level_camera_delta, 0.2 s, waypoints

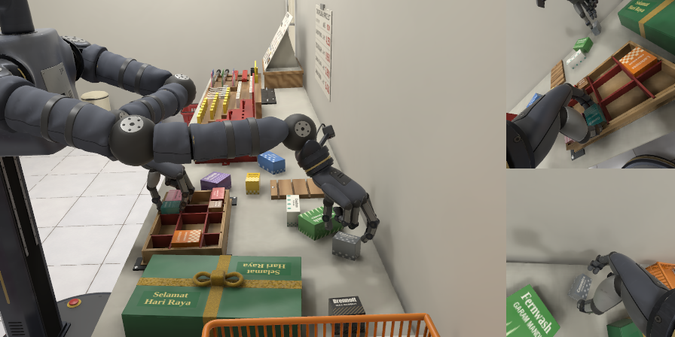R 170 475 803, 0 100 0, 83 0 -56, 64, tips 15 7 124, 23 86 126, 7 86 125, -10 40 66, -21 39 60. L -216 485 968, -1 100 3, -100 -1 0, 36, tips 16 -20 124, 24 -72 125, 6 -72 125, -10 -43 56, -22 -42 51. Base. Camera 535, -2 38 92, 100 4 0

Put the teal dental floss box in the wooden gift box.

R499517500500500500491t500504500i500497500m500496500r500500500l501500499 L501499501500500500494t500501500i500499500m500499500r500500500l500500500 B500500500
